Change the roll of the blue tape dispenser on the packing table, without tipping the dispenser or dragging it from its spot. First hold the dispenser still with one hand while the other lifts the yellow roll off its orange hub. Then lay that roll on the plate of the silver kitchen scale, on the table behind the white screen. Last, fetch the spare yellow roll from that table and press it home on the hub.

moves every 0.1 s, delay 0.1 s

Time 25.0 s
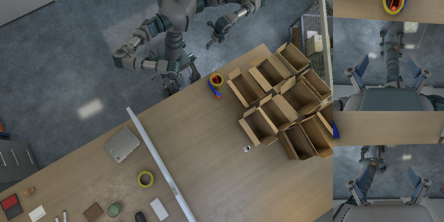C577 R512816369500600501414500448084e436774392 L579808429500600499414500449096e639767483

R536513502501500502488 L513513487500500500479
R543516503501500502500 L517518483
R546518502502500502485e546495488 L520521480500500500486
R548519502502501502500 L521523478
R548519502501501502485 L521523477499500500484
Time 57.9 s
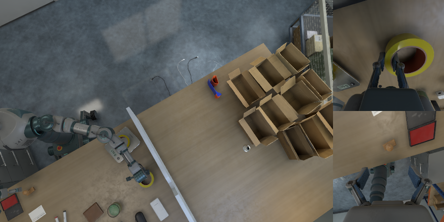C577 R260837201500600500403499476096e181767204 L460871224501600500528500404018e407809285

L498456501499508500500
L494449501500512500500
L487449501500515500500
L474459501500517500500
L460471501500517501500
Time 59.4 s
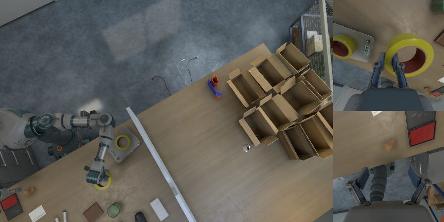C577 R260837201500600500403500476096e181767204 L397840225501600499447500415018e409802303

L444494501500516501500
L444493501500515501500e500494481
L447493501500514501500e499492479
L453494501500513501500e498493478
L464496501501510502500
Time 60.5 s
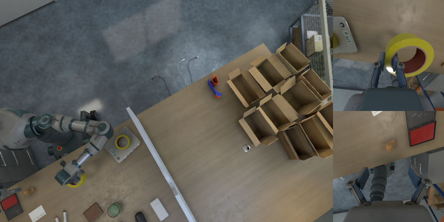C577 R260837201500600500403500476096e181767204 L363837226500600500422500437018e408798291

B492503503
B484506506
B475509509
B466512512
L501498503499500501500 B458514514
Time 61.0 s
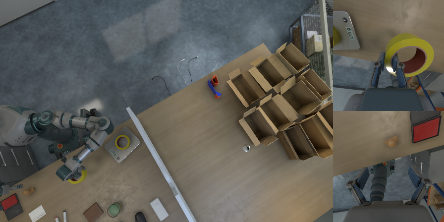C577 R263837209500600500403500474096e185767213 L365837236500600500424500435018e409798306

L501498503 B452516517
B447518519
B441520521
B438520522
B436521523
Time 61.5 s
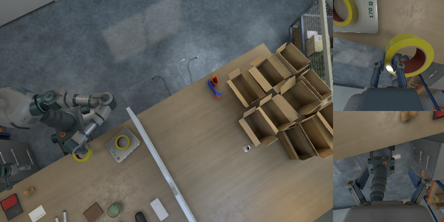C577 R272837240500600500406500467096e194767239 L372837274500600500429500430018e410798349

B435522523
B434522523
B436521523
B439520522
B443519521
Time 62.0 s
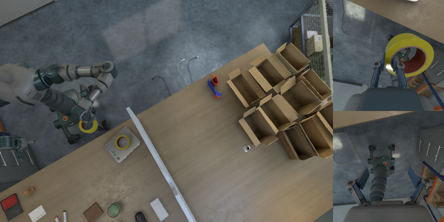C577 R279837279500600499409499459096e202767270 L376837322499600499435499424018e408798398

B448518519
B455516516
B461513514
B469510511
B477508508
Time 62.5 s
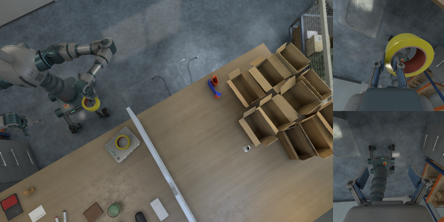C577 R283837307500600499412499453096e205767291 L377837356499600499440499420018e404798431

B486505506
B494503502
B500504500
B503508500
B504514499
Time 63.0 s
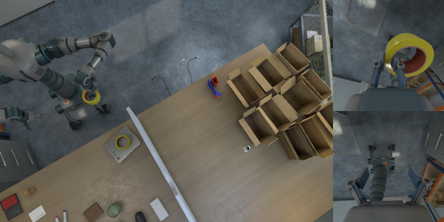C577 R283837312500600500412500452096e207767295 L377837362500600500441500419018e404798436

B505521499
B506527499
B507532498
B509537498
B510542498
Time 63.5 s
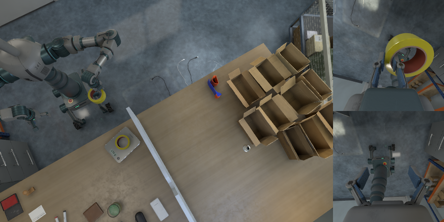C577 R296837316500600500412500452096e223766300 L390837366500600500441500420018e420799441

B511546498
B512550498
B513554498
B514559498
B514562497
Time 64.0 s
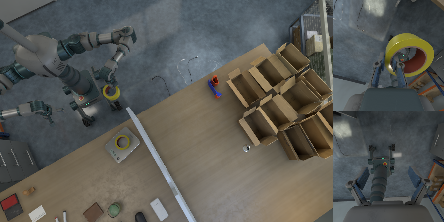C577 R323837323500600500412500453096e250766308 L417837372500600500440500420018e449798447

B515565497
B516566497
B516569497
B516570497
B517571497
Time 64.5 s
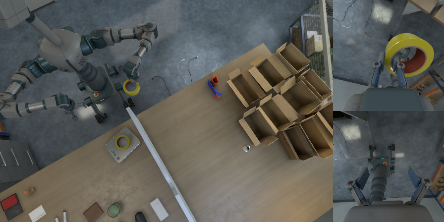C577 R358837332500600500411500454096e285767318 L453837380500600500439500421018e486798455

B517571497
B516571498
B516570498
B516569497
B516567497
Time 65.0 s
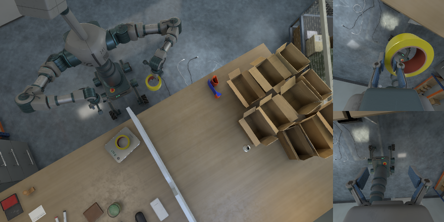C577 R396837342500600500411500455096e323767328 L491837389500600500438499421018e524798463

B515565497
B515562497
B514558498
B513555498
B512551498
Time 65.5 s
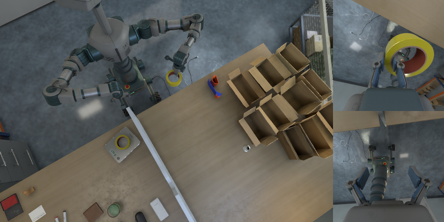C577 R430837349499600500410499456096e355767336 L525837396499600500437499422018e558798469

B511547498
B509542498
B508537498
B508532499
B506526499
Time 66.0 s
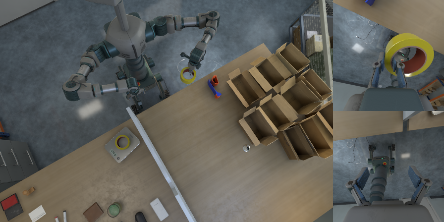C577 R453837355499600500410499457096e376767342 L548837400499600500437499422018e580798473

B505520499
B503514500
B502508500
hold
hold
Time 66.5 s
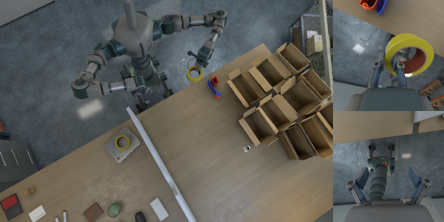C577 R461837357499600500410499457096e382767343 L557837402499600500437499423018e587798474

hold
hold
hold
L504501499500502500500
L507505496500504500500
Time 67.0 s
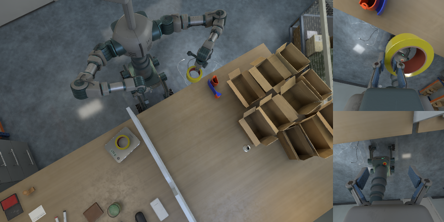C577 R460837356500600500410500457096e383767343 L556837401500600500436500423018e587798474

L513511491499507500500
L519516487499511500500
L524520485500513500500
L527522483500515500500
L526522483499515500500
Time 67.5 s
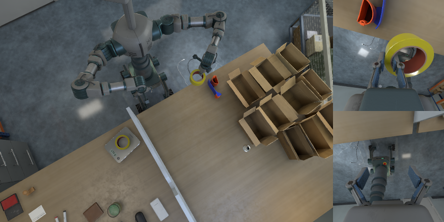C577 R461837356500600500410500457096e383767343 L567847395499600501423500436018e587802471

L522518485499512499500
L515512490499508499500
L508506494499506499500
L503501498
hold
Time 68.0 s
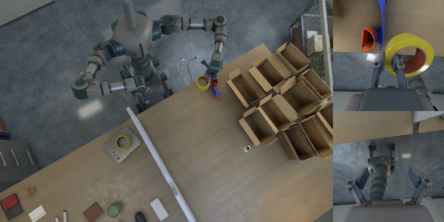C577 R461837356500600500410500457096e383767343 L576855388500600500413500451018e588804468

hold
hold
hold
L503497502
L510497505
L521498510
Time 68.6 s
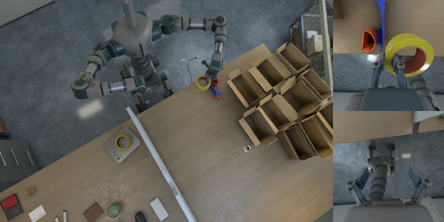C577 R460837356500600500410500457096e383767343 L578855389500600500413500451018e588804469

L531498514
L538497516
L541497518e499498513
L538499517500500500500e499499510
L533501514e500499504
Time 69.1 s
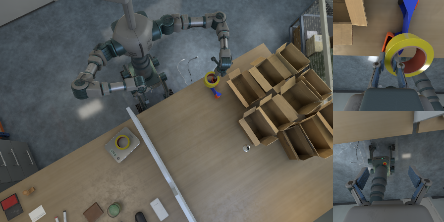C577 R461837356500600500410500457096e383766343 L597855397500600500413500451018e587804477

L520505509
L507506504
L500503501
L498499500
hold
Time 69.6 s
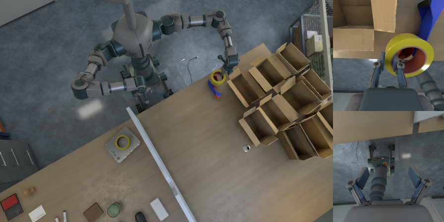C577 R461837356500600500410500457096e383767343 L605858400500600500413500451018e587804478

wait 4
L498497500
hold
L498497501
hold
hold
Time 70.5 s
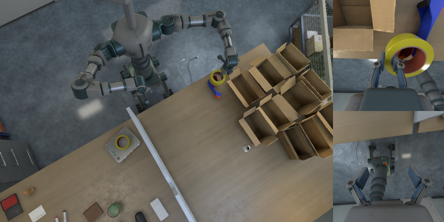C577 R460837356500600500410500457096e383767343 L605858400500600500413500451018e587805478

L499498500
L499500500
L499502501
L499503501
L499503501
L499497501
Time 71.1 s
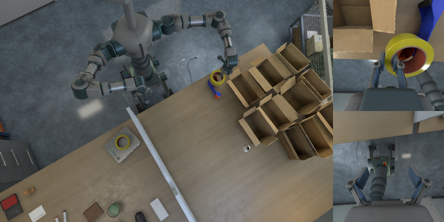C577 R460837356500600500410500457096e383767343 L605860400499600500413500451018e587805478

hold
L498497500
hold
hold
hold
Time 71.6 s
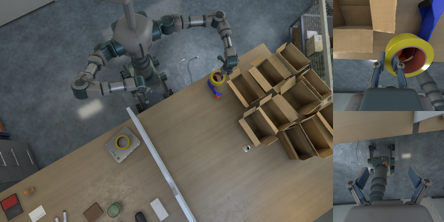C577 R461837356500600500410500457096e383767343 L605860400500600500413500451018e587805478

hold
L499497500
L500496499499499501500
L500498499
L499501500
L499503501
L499497500
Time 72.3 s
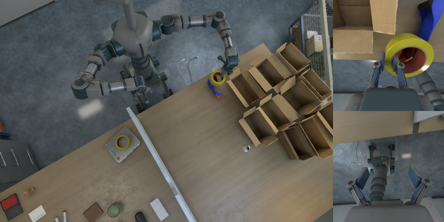C577 R460837356500600500410500457096e383767343 L606860399498600500413498450019e587805478

hold
hold
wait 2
L498497501
hold
L498497502
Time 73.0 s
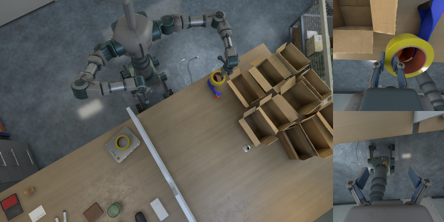C577 R461837356500600500410500457096e383767343 L605860399499600500413499450019e587805478

L498498503
L498499502
L498501501
L498502500499500499500
L498502500499501498500
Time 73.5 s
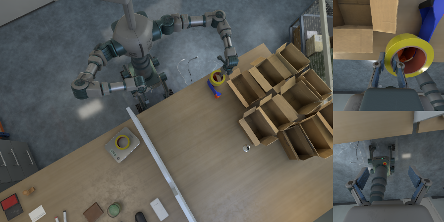C577 R461837356500600500410500457096e383767343 L605861400500600499413500450019e587805479

L498502501499501498500
L498500501499500499500
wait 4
L499498501
hold
hold
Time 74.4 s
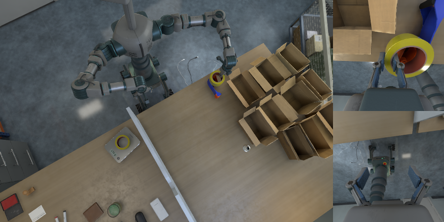C577 R460837356500600500410500457096e383767343 L605863400502600498413501451018e587806480

L499502501
L499507501
L499514500
L499517499499499500500
L499514500
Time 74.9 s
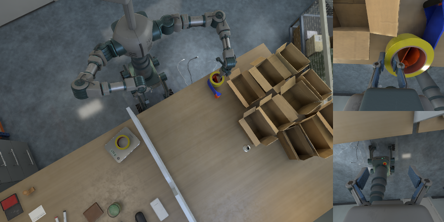C577 R460837356500600500410500457096e383767343 L605869400502600498413501450018e587807479

L499508500500500500511
L499503500
hold
hold
L499497501
L499492501
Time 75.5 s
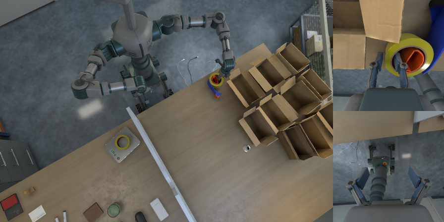C577 R460837356500600500410500457096e383767343 L605872400502600498413501450030e587808479

L498486500500500500505
L497477499
L494471497500500500529
L487479492
L481492488501500501537
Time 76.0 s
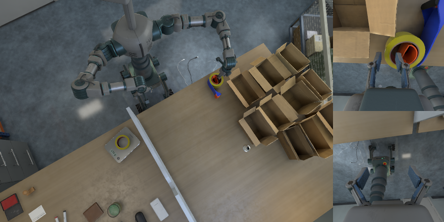C577 R460837356500600500410500457096e383767343 L604863398502600498413500450051e587806478

L480500486502500501500
L483505488
L489508494
L495509499e500500496
L498505500
